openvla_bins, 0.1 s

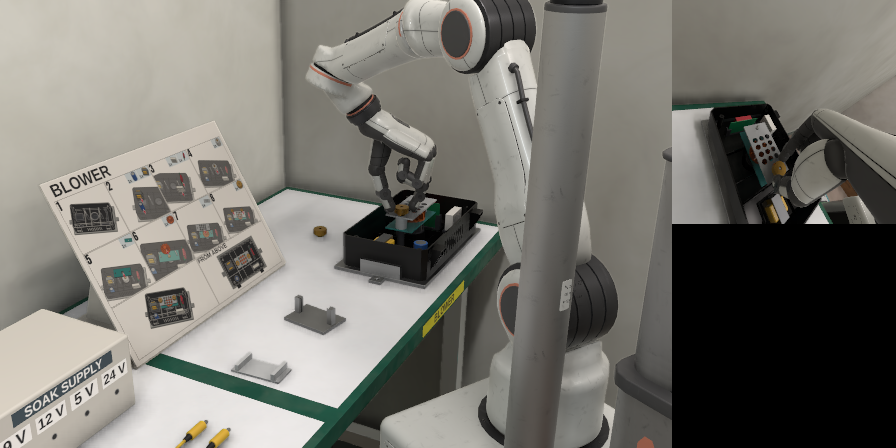R 126 -42 1509, -1 93 38, 99 -4 12, 13, tips 18 43 176, 23 90 178, 9 64 89, -14 61 79, -31 59 72. Camera 632, 0 -93 -37

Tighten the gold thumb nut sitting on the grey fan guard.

127 123 126 128 128 128 45 129 126 128 127 131 128 128 129 130 128 129 130 127 128 130
